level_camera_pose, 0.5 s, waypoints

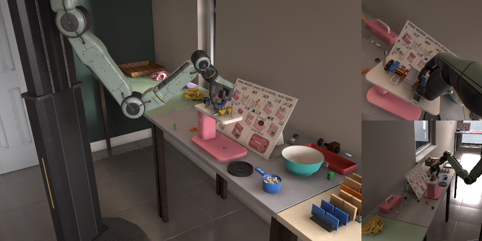R 163 522 1423, -4 100 6, 88 1 47, 10, tips 15 35 147, 26 75 150, 8 54 75, -14 52 67. Base. Camera 1549, -1 39 92, 100 3 0
R541631606496600506588501547010t500500500i500500500m500500500r500500500 B500500500

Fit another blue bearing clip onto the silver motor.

R541631605496600506588500547022t502490501i499510500m500499504r500499503
